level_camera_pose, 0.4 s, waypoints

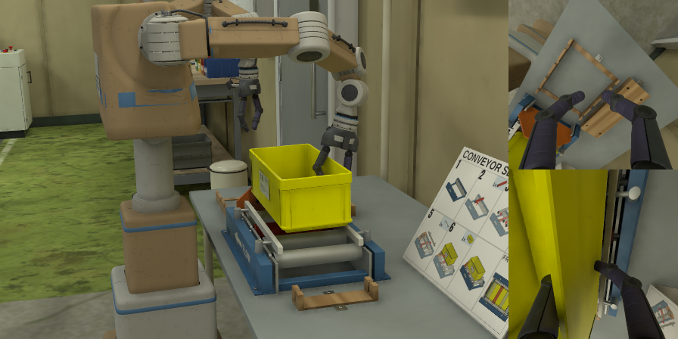R 169 450 1595, -26 96 -6, 94 27 21, 0, tips 0 -7 145, 0 7 146. L -23 377 2046, 0 100 0, 58 0 82, 24, tips 0 21 146, 0 -20 147. Base. Camera 613, -1 24 97, 100 3 0
R542612649474596494594527521000t500500500i500500500 L494594762500600500558500582024t500500500i500500500 B500500500

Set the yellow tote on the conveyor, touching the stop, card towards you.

R541613648473596494594528521001t500532478i500458465 Li500500499
